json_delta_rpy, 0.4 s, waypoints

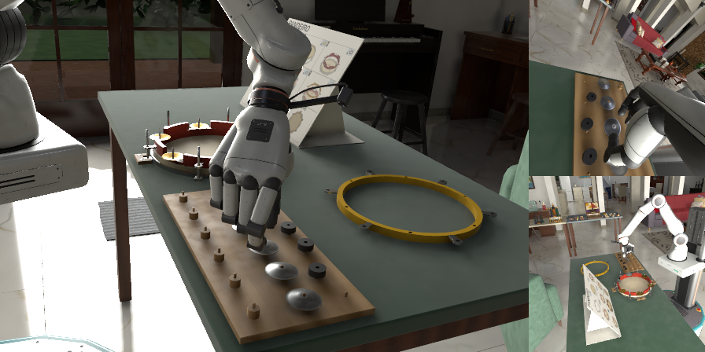R 324 -412 34, 0 0 -100, -80 -60 0, 28, tips 23 32 155, 23 101 156, 9 61 105, -14 57 93, -30 55 84. Base. Camera -146 -936 426, 61 69 -38, 76 -64 6

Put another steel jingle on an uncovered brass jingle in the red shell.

{"arm": {"position": {"x": -0.2, "y": 1.3, "z": -19.2}, "rotation": {"roll": 0.7, "pitch": 0.3, "yaw": -0.5}, "thumb": {"thumb_x": 0.5, "thumb_y": 0.5, "thumb_z": 0.0}, "index": {"index_x": 0.0, "index_y": -0.3, "index_z": 0.0}, "middle": {"middle_x": 0.0, "middle_y": 0.0, "middle_z": -0.5}, "ring": {"ring_x": -0.1, "ring_y": 0.2, "ring_z": 0.1}, "little": {"little_x": 0.4, "little_y": -0.2, "little_z": -0.4}}, "base": {"forward": 0.1, "left": -0.1, "turn_left": 0.0}}
